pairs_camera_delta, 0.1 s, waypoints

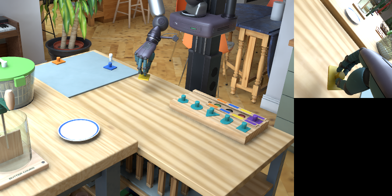R -10 -123 1640, -12 88 46, -52 34 -78, 12, tips 16 32 124, 24 59 125, 6 59 125, -10 43 56, -22 42 51. Base. Camera 751, 4 -89 -46

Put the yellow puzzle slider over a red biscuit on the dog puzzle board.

position x=+47 y=+10 z=-17 rotation rx=+0.4 ry=-7.7 rz=-3.7 grip=-12 thumb thumb_x=+0 thumb_y=+12 thumb_z=-4 index index_x=-1 index_y=-4 index_z=-1 middle middle_x=+0 middle_y=-8 middle_z=-4 ring ring_x=+0 ring_y=+0 ring_z=+0 little little_x=+0 little_y=+0 little_z=+0 | base forward=+0 left=-1 turn_left=+0.0
